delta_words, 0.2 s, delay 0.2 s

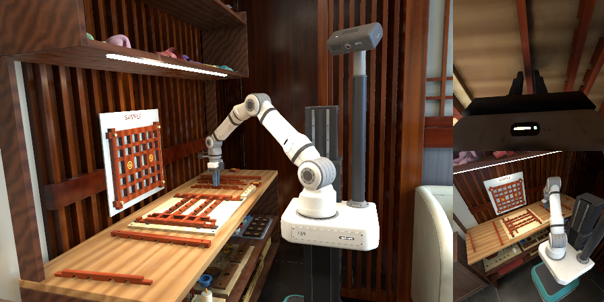R -76 436 1704, 0 100 0, 32 0 95, 22. Base. Camera 455, -1 15 99, 100 5 0

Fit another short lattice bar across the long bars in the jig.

R down 13 near 1 B500500500
